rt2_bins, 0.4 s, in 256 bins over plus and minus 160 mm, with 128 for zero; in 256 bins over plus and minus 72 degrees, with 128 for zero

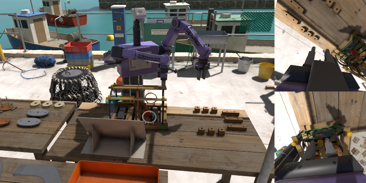R 408 80 289, 0 0 -100, 90 -43 0, 34. L 491 351 346, 0 1 -100, -1 -100 -1, 34. Base. Camera 1763 -593 1033, -84 29 -46, 33 94 -2

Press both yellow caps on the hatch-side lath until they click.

0 128 128 135 128 128 128 163 128 128 128 128 128 128 163 128 128 128
